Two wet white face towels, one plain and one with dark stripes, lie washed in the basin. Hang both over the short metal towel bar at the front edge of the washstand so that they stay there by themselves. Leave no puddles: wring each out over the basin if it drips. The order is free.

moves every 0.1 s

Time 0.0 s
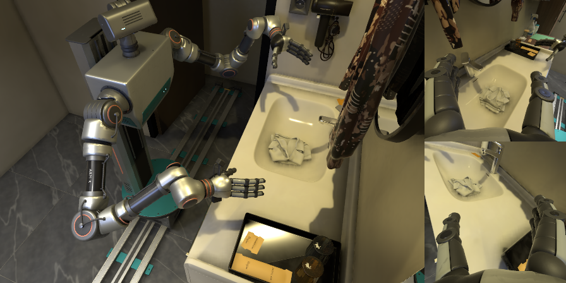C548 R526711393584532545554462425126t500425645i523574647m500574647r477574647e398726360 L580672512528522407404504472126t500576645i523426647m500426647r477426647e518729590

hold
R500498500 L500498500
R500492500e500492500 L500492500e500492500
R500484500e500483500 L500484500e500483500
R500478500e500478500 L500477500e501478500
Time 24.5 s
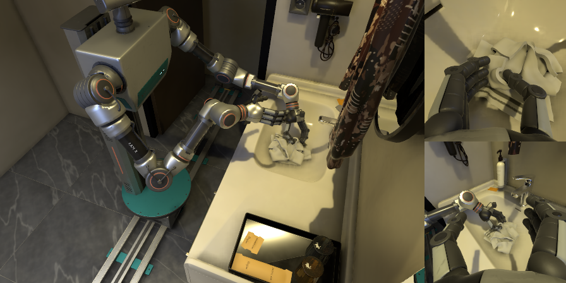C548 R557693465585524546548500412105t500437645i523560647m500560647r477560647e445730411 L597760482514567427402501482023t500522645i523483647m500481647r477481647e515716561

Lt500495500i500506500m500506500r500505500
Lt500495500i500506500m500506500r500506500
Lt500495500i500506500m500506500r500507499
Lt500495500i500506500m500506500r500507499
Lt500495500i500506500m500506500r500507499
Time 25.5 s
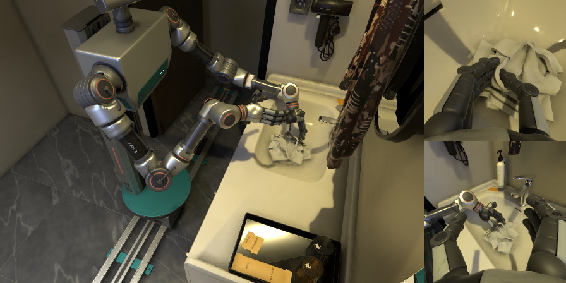C548 R557693465585524546548500412105t500437645i523560647m500560647r477560647e445730411 L598760482514567427402501482002t500513646i523499646m500493648r477489648e515716561

Lm500503499r500508499
Lr500509498
Lt500492497i500502499m500506497r500505497
Lt500482492i500507496m500511495r500510495
Lt500474486i500512494m500516493r500514493
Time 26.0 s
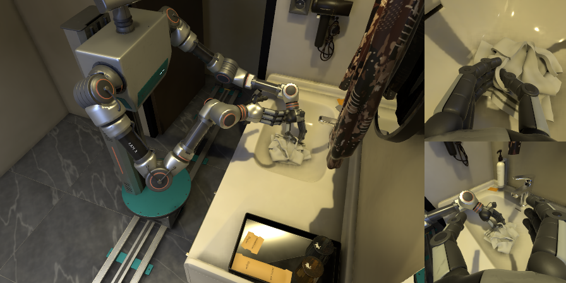C548 R557693465585524546548500412105t500437645i523560647m500560647r477560647e445730411 L598760482514567427402501482001t500512645i523503644m500493648r477495647e515716561

Lt500472483i500512493m500518491r500515492
Lt500474484i500507496
Lr500509495
Lt500477486m500522490
Lt500478487
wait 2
L499497500
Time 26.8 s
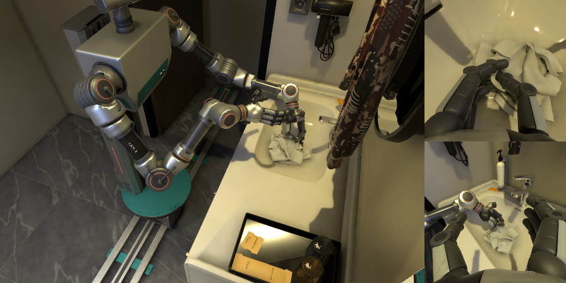C548 R557693465585524546548500412105t500437645i523560647m500560647r477560647e445730411 L597760482514567427402501482000t500506643i523512640m500489649r477503643e515716561

L499492500500499500500
L499487500501498500500
L499483501501498501500
L498478501501499501500
L498473501501499501500
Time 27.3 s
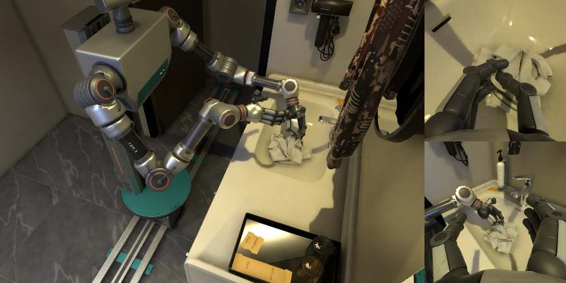C548 R557693465585524546548500412105t500437645i523560647m500560647r477560647e445730411 L597754482515568428402500479000t500505643i523512640m500489649r477506641e515716564

L497468502501498501500r500502499e502498507
L497463501501497500500
L497458501500497500500
L497454501500497500500
L496452501499497500500
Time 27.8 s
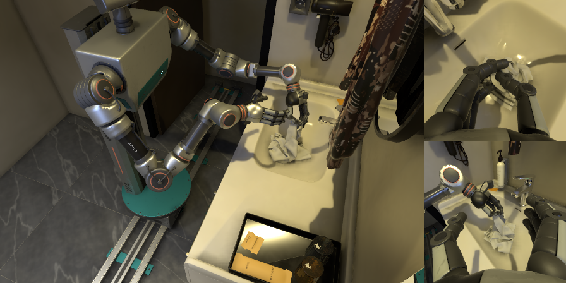C548 R557693465585524546548500412105t500437645i523560647m500560647r477560647e446730411 L595731483520569431404501474000t500505643i523512640m500489649r477507641e518712569

L496450501498498500500e508489503
L496449500497498500500e508489500
L496449499497498499500e509488501
L496448499496498499500e510486501
L496448500496498499500e510485500
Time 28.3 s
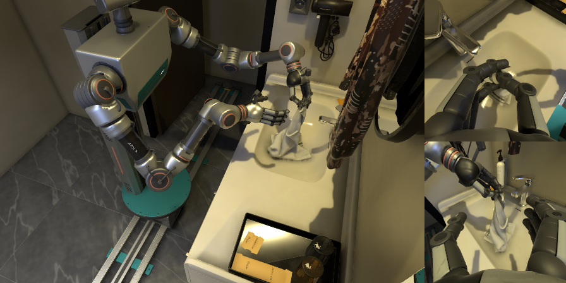C548 R557693465585524546548500412105t500437645i523560647m500560647r477560647e446730411 L593703483524565428405501469000t500505643i523512640m500489649r477508641e523706571

L496447500495497498500e510485498
L496447499495497498500e510484497
L495447499495498499500e511482496
L495448499495498499500e511481495
L496452499495498499500e511481494
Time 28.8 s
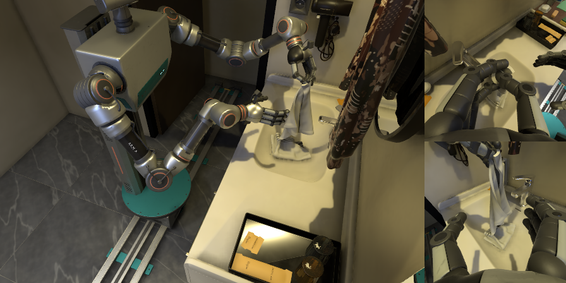C548 R558693465585524546548500412105t500437645i523560647m500560647r477560647e445730411 L591674483530558424407501464000t500504643i523512640m500488649r477508641e528696569

L497456499496498498500e510482494
L497462499496498499500
L497467499496499499500
L498473500497499499500
L498478500498499499500
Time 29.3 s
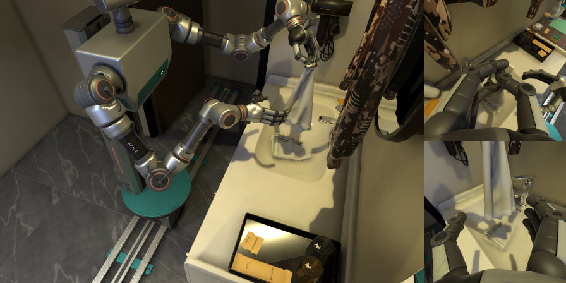C548 R557693465585524546548500412105t500437645i523560647m500560647r477560647e446731411 L589653482534552421408500461000t500504643i523512640m500488649r477508641e533687566

L499483500
L499488500499500499500
L499494500
hold
hold
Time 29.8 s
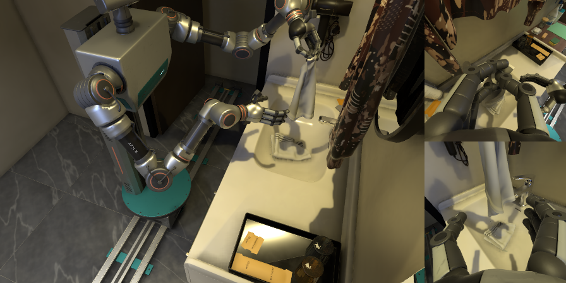C548 R557693465585524546548500412105t500437645i523560647m500560647r477560647e446731411 L589648482535550421408501460000t500504643i523512640m500488649r477508641e534684566

hold
hold
hold
hold
hold
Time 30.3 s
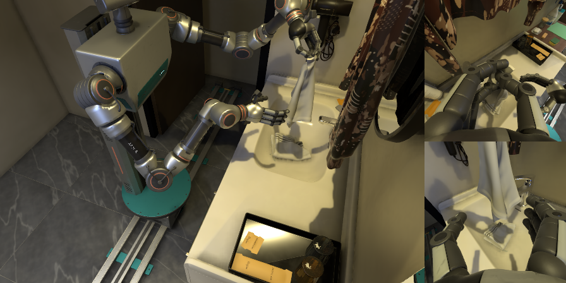C548 R557693465585524546548500412105t500437645i523560647m500560647r477560647e446731411 L589648482535550421408501460000t500504643i523512640m500488649r477508641e534684566

hold
hold
hold
hold
hold
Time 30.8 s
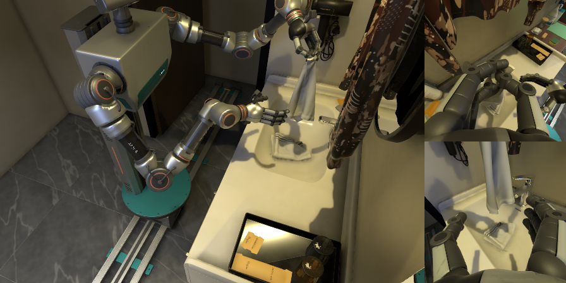C548 R557693465585524546548500412105t500437645i523560647m500560647r477560647e446731411 L589648482535550421408501460000t500504643i523512640m500488649r477508641e534685566

hold
hold
hold
hold
hold
